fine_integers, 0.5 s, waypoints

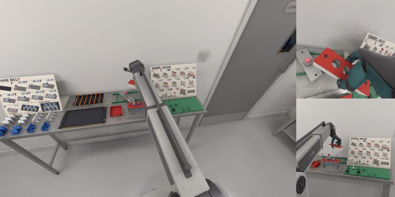R 827 58 194, -6 15 -99, 79 -60 -14, 51, tips 15 13 122, 24 79 123, 7 79 123, -8 28 65, -17 31 57. Base. Head -12 43. Camera 36 154 786, 72 -15 -68, -21 -98 0
82655,5770,19369,-26770,-13117,-180,5066,1474,1323,12250,2366,7864,12302,677,7913,12319,-786,2822,6481,-1677,3089,5672,0,0,0,-2098,7498

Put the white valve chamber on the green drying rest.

89191,4216,13739,-28671,-8459,-546,3589,1807,4539,11298,2176,5842,12001,605,5977,11795,-804,2833,6304,-1633,3088,5756,-1,11,0,-2089,7498
